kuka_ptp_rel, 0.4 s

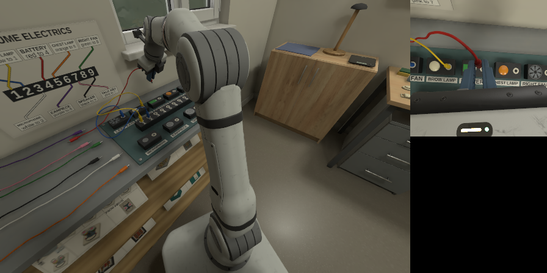R joints -2 17 80 14 52 -38, 701 61 953, 51 21 -84, 53 -84 11, 10. Torso joints 212. Base. Camera -3 116 1245, 63 -29 -71, -42 -91 0

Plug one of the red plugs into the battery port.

PTP_REL {A1 3.14, A2 0.73, A3 11.73, A4 13.54, A5 -13.87, A6 -7.31}
GRIP(0.0)
